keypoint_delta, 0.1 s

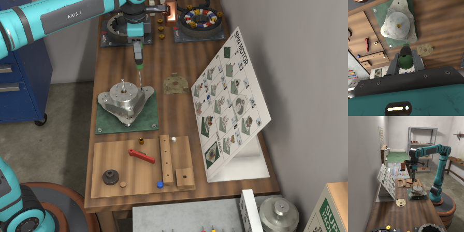R -124 758 1003, 0 100 0, -5 0 100, 31. Camera 1801, -1 73 69, 100 1 0

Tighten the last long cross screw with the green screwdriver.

R498500500476500515524501484
